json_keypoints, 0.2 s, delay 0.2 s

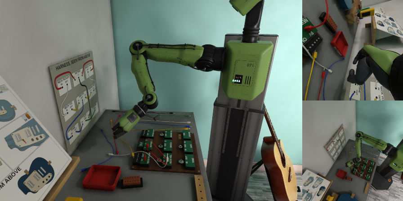R 415 -480 927, 10 -70 -71, 99 10 3, 10, tips 17 29 107, 18 65 108, 6 43 74, -10 40 66. Base. Camera 1025 8 1412, -82 -42 -38, -45 90 -2
{"arm": {"points": [403.2, -395.7, 1012.2, 400.1, -481.3, 926.8, 429.9, -478.2, 927.9], "thumb": [17.4, 29.0, 106.7], "index": [17.5, 65.1, 107.8], "middle": [5.8, 43.1, 73.5], "ring": [-10.1, 40.3, 66.1]}, "base": [0.0, 0.0, 0.000]}

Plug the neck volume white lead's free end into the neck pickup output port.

{"arm": {"points": [402.3, -395.6, 968.9, 399.4, -480.8, 883.1, 429.7, -477.8, 884.5], "index": [17.5, 64.6, 107.7], "middle": [5.7, 43.3, 73.9], "ring": [-10.1, 41.0, 65.9]}}
